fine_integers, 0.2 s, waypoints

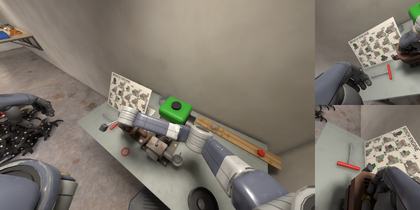R 432 219 184, 0 -1 -100, 82 58 0, 6, tips 18 32 106, 18 63 107, 6 44 74, -10 40 66, -22 39 59. L 296 436 412, 0 -1 -100, -99 17 0, 35, tips 15 -22 124, 21 -72 126, 4 -72 125, -13 -73 121, -28 -74 110. Base. Head 5 47. Camera 111 10 722, 68 5 -73, 8 -100 0
43173,21948,18405,14432,27867,-109,646,1755,3172,10582,1824,6273,10740,646,4364,7359,-992,4021,6560,-2162,3927,5921,29631,43643,41239,20212,-23978,76,3524,1473,-2181,12414,2106,-7221,12564,428,-7189,12519,-1274,-7292,12137,-2790,-7439,10967,0,0,0,804,8206

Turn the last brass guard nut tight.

43297,21929,18431,8466,30263,5,635,1771,3111,10567,1824,6286,10735,645,4369,7397,-996,4026,6498,-2144,3933,5965,29697,43534,41250,20218,-23986,48,3525,1498,-2138,12491,2102,-7214,12565,432,-7153,12541,-1272,-7297,12134,-2853,-7367,10948,0,-3,1,798,8206
